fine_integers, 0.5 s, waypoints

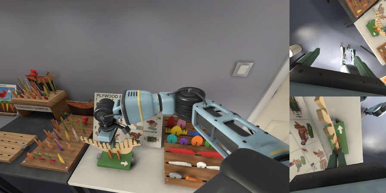R 518 -73 114, 1 1 -100, -81 58 0, 5. L 344 304 460, 0 0 -100, 0 -100 0, 110. Base. Head -28 32. Camera 143 -43 600, 74 -40 -53, -48 -88 0
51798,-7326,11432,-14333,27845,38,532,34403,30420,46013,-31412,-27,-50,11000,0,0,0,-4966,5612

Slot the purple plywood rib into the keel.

51805,-7328,12333,-14333,27844,40,2032,34406,30400,46024,-31412,-28,-50,11000,3,10,0,-4958,5613
